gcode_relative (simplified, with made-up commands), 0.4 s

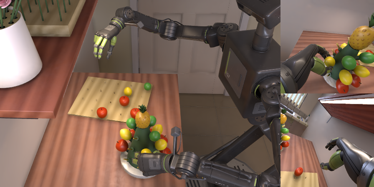R 612 -199 295, 38 43 -82, 53 63 57, 58, tips 15 10 124, 23 83 126, 6 83 126, -10 41 66, -22 39 59. L 505 224 127, -1 -71 -71, -100 2 1, 31, tips 16 -22 124, 25 -68 126, 6 -67 125, -10 -43 56, -22 -42 51. Base. Camera 623 878 1015, -11 -74 -66, -99 17 -2

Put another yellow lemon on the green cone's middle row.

T1 G91 G1 X0.0 Y0.0 Z0.0 A0.0 B0.0 C0.0 S58.7
T2 G91 G1 X0.0 Y1.1 Z1.0 A0.0 B0.0 C0.0 S17.7
T2 M100 (thumb) -2.6 20.0 4.2
T2 M100 (index) 1.9 -13.2 3.1
T2 M100 (middle) 0.1 -7.8 2.3
